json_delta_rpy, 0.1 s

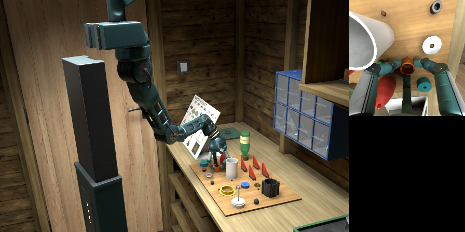R 514 49 845, 0 0 -100, -56 83 0, 33, tips 0 -24 153, 22 13 152, -22 13 152. Base. Camera -433 -1101 1627, 50 81 -32, 84 -54 -5

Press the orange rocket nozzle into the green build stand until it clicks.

{"arm": {"grip": 0.11, "thumb": {"thumb_x": 0.0, "thumb_y": 2.3, "thumb_z": -1.1}, "index": {"index_x": -2.7, "index_y": -2.2, "index_z": -1.4}, "middle": {"middle_x": 1.1, "middle_y": -0.9, "middle_z": -1.2}}}
